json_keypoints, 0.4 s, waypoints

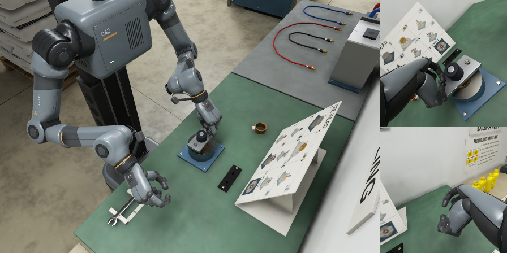R 570 -283 184, 51 50 -70, 71 -70 1, 9, tips 17 28 108, 26 64 109, 6 44 75, -13 40 66. L 474 48 93, 0 2 -100, -99 11 0, 0, tips 14 -37 106, 25 -58 107, 6 -44 67, -13 -41 59. Base. Camera 871 -518 918, -43 49 -76, 78 63 -3
{"right": {"points": [509.0, -342.9, 268.1, 559.3, -272.5, 183.7, 580.0, -293.0, 184.0], "thumb": [17.2, 28.2, 107.6], "index": [25.5, 64.1, 108.6], "middle": [5.6, 43.6, 74.7], "ring": [-13.1, 40.0, 66.3]}, "left": {"points": [473.5, 45.6, 212.7, 463.7, 48.8, 92.7, 483.5, 46.6, 92.7], "thumb": [14.4, -37.3, 106.1], "index": [25.0, -57.9, 107.5], "middle": [5.6, -44.0, 67.0], "ring": [-13.3, -40.6, 59.5]}, "base": [0.0, 0.0, 0.000]}

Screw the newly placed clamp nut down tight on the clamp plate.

{"right": {"points": [509.9, -342.7, 267.6, 560.3, -272.5, 183.1, 580.7, -292.8, 183.4], "thumb": [17.3, 28.4, 107.5], "index": [25.2, 64.2, 108.5], "middle": [5.6, 44.2, 74.3], "ring": [-13.1, 40.0, 66.4]}, "left": {"points": [475.3, 45.5, 213.0, 466.0, 48.4, 93.0, 485.8, 45.7, 93.0], "thumb": [14.1, -35.0, 106.2], "index": [25.0, -60.6, 107.5], "middle": [5.6, -44.0, 68.6], "ring": [-13.3, -40.6, 60.7]}}
